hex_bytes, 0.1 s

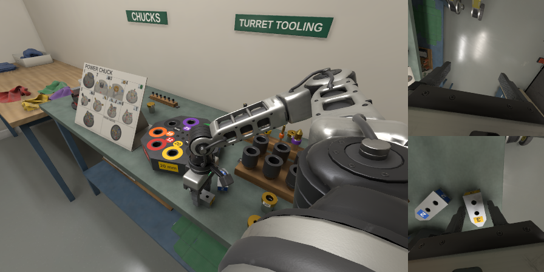R -6 476 360, 0 100 1, -52 1 -86, 52. L -366 53 -45, 0 100 0, -61 0 -80, 110. Base. Head -53 36. Camera 1360, 0 58 81, 100 0 0

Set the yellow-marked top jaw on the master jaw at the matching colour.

80080080080080080087D800800800800800800000800800800800800
